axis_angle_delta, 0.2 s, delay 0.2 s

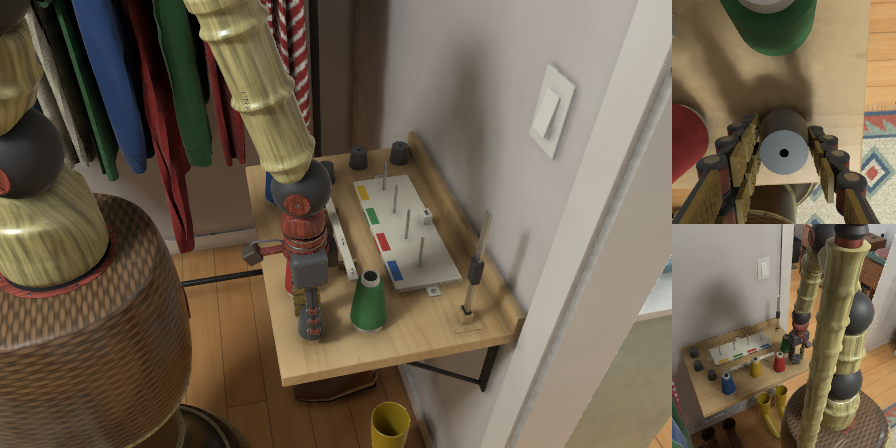R 397 -151 39, 1 -1 -100, -16 -99 1, 42. Base. Camera 221 -722 786, 27 69 -67, 93 -37 0

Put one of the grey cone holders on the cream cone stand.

position: 2.2 1.4 8.1; rotation: 0.95 0.32 0.05 0.1; gripper: 3.3
base: 0.0 0.0 0.0
